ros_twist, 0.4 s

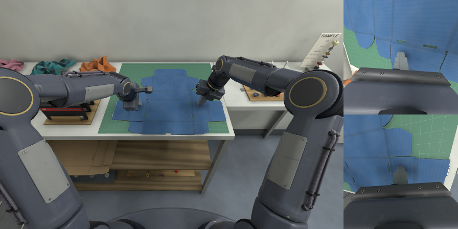R 590 -132 836, 11 31 -94, 0 -95 -31, 0. L 589 151 837, 47 -13 -88, -88 0 -47, 0. Base. Head 0 49. Camera 51 0 1378, 66 0 -75, 0 -100 0

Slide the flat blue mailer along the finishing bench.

right_twist: {linear: {x: -0.171, y: -0.015, z: 0.001}, angular: {x: 0.00, y: 0.00, z: 0.00}}
right_gripper: {position: 0.000}
left_twist: {linear: {x: -0.178, y: -0.016, z: 0.001}, angular: {x: 0.00, y: 0.00, z: 0.00}}
left_gripper: {position: 0.000}
cmd_vel: {linear: {x: 0.000, y: 0.000}, angular: {z: 0.000}}
head: {pan: 0.00, tilt: 0.00}
